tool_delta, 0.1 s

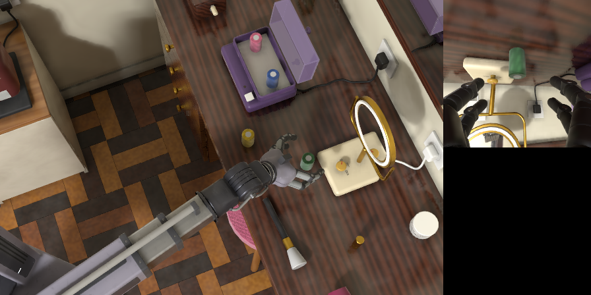R 183 1650 568, 64 63 44, -57 0 82, 95, tips 18 -56 147, 18 56 147, -18 56 147, -18 -56 147. Camera 2505, -1 94 34, 100 2 0

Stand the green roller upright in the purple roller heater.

R496503503499500500501t500499499i500500500m500500500r500500500
